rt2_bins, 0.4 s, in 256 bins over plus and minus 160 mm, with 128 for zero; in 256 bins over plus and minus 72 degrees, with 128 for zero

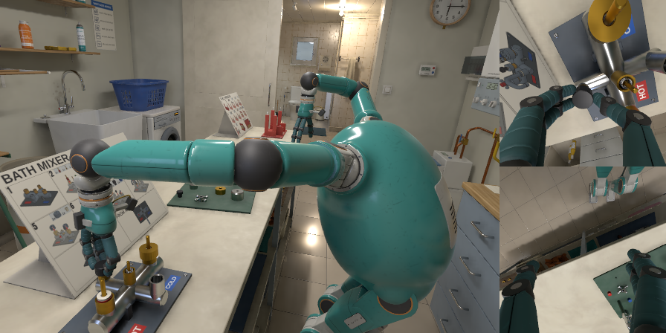R 345 -239 201, 0 -1 -100, 4 100 -1, 126, tips 0 -75 146, 12 74 147, -12 74 147. L 384 679 87, 4 0 -100, -99 13 -4, 23, tips 0 22 145, 12 -18 146, -12 -18 147. Base. Camera -151 974 501, 50 -80 -33, -84 -54 5

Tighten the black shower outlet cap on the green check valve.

0 128 128 128 128 128 128 0 128 128 128 128 128 128 128 128 128 128 129 128 128 127 42 241 128 123 126 128 133 127 128 133 127 128 128 128
